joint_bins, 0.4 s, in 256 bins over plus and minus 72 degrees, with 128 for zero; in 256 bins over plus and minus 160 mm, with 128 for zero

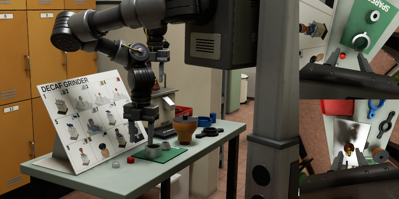R joints 102 3 -114 89 -67 12 55, 523 -43 216, 0 0 -100, -85 -52 0, 38. L joints 78 27 -124 135 -68 -35 132, 287 217 67, 0 0 -100, -89 -46 0, 55. Torso joints 793. Base. Camera -814 1095 510, 75 -62 -21, -64 -77 0

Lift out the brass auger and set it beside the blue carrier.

128 128 128 128 128 128 128 39 127 101 132 113 126 137 130 127 128 128 128 128
